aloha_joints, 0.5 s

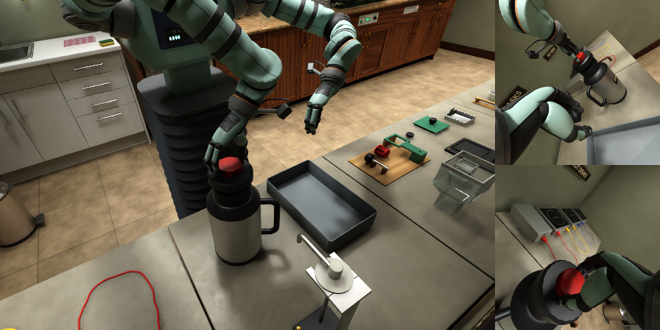R joints 113 17 -125 85 -97 93 -48, 449 -91 1079, 0 -1 -100, 7 -100 1, 44, tips 15 11 105, 17 69 105, 3 67 105. L joints 34 61 -39 113 97 -60 -3, 425 171 1071, 6 -12 -99, -45 88 -14, 25, tips 13 -20 105, 17 -58 106, 3 -58 105. Torso joints 412. Base. Camera 875 -280 1453, -68 37 -63, 51 86 -5
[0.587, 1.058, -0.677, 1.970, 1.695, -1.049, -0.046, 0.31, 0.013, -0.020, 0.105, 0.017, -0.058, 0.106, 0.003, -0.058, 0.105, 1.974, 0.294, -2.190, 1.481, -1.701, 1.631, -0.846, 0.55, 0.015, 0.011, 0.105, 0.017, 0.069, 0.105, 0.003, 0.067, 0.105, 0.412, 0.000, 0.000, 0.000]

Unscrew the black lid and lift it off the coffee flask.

[0.587, 1.058, -0.678, 1.969, 1.695, -1.049, -0.047, 0.32, 0.013, -0.020, 0.104, 0.017, -0.059, 0.105, 0.003, -0.059, 0.105, 1.993, 0.304, -2.186, 1.492, -1.694, 1.642, -0.858, 0.37, 0.019, 0.056, 0.087, 0.017, 0.040, 0.097, 0.004, 0.051, 0.101, 0.413, 0.000, 0.000, 0.000]
